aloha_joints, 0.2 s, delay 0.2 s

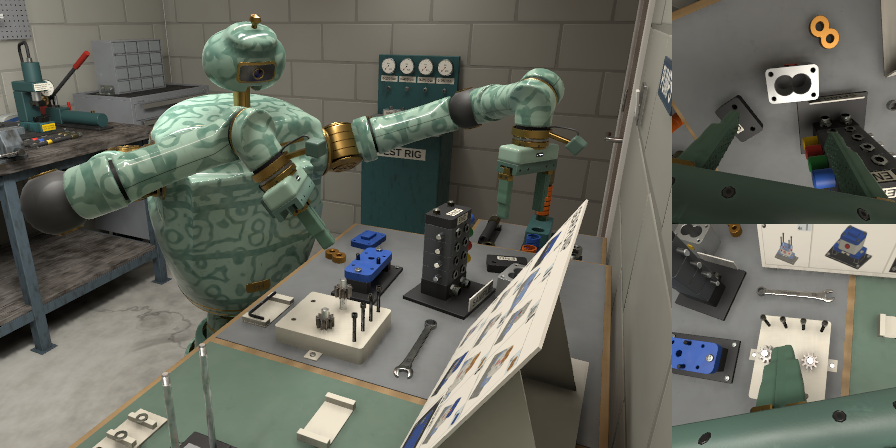R joints 112 30 -74 112 112 -89 -124, 516 -5 175, 34 47 -82, 82 -58 0, 0. L joints 137 57 -109 83 -116 124 -15, 548 394 172, 2 -4 -100, 6 -100 4, 87. Torso joints 204. Base. Camera 1229 -371 506, -82 44 -35, 48 88 0
[2.397, 1.002, -1.897, 1.443, -2.020, 2.158, -0.269, 0.79, 1.948, 0.530, -1.294, 1.957, 1.955, -1.548, -2.171, 0.00, 0.204, 0.000, 0.000, 0.000]

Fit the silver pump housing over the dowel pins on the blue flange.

[2.267, 1.051, -1.860, 1.498, -1.889, 1.920, -0.924, 0.79, 1.949, 0.530, -1.294, 1.957, 1.955, -1.548, -2.170, 0.00, 0.204, 0.000, 0.000, 0.000]
